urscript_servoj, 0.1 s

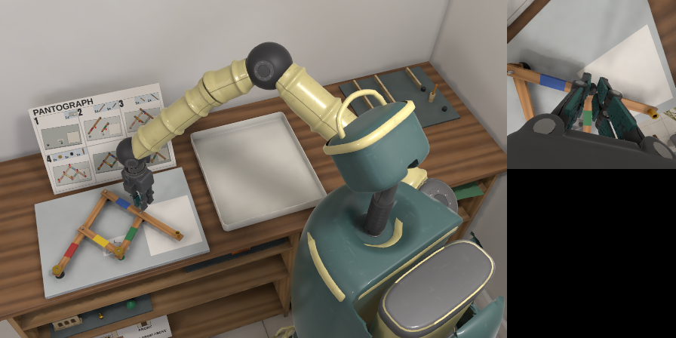R joints 122 -16 41 82 -37 -49 130, 698 277 90, 0 0 -100, -92 -39 0, 14. Torso joints 590. Base. Camera -315 590 1497, 51 -37 -78, -58 -81 1
servoj([2.1264, -0.2875, 0.7241, 1.4289, -0.6405, -0.8536, 2.2636])
rq_move(224)
set_torso([0.590])
set_base([0.000, 0.000, 0.0000])

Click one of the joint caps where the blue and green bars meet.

servoj([2.1016, -0.2889, 0.7634, 1.4156, -0.6945, -0.8764, 2.3126])
rq_move(235)
